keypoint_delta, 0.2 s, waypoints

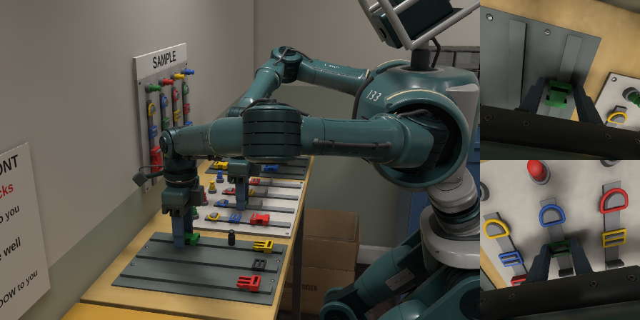R 2 485 1105, 0 100 0, 22 -1 98, 32. L -123 487 933, 0 100 0, 21 0 98, 48. Base. Camera 503, 0 32 95, 100 1 0

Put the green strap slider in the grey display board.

R500501500498500489503499512 L500500500494500476505500524
